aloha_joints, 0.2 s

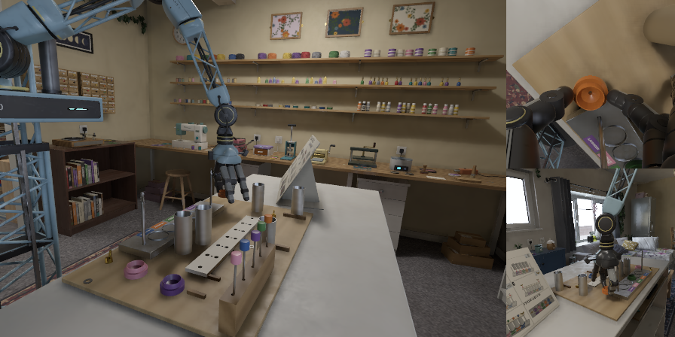R joints -48 53 -6 104 13 23 63, 531 447 75, 1 1 -100, 87 -50 0, 42, tips 0 -34 176, 30 107 171, 0 32 178, -30 107 170. Torso joints 691. Base. Camera 1042 -391 369, -42 88 -21, 90 44 5
[-0.841, 0.930, -0.106, 1.811, 0.221, 0.402, 1.098, 0.28, 0.000, -0.034, 0.176, 0.030, 0.107, 0.171, 0.000, 0.032, 0.178, -0.030, 0.107, 0.170, 0.691, 0.000, 0.000, 0.000]

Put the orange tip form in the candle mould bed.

[-0.848, 0.852, -0.114, 1.834, 0.193, 0.460, 1.123, 0.18, 0.000, -0.027, 0.174, 0.030, 0.104, 0.172, 0.000, 0.021, 0.175, -0.030, 0.101, 0.174, 0.691, 0.000, 0.000, 0.000]
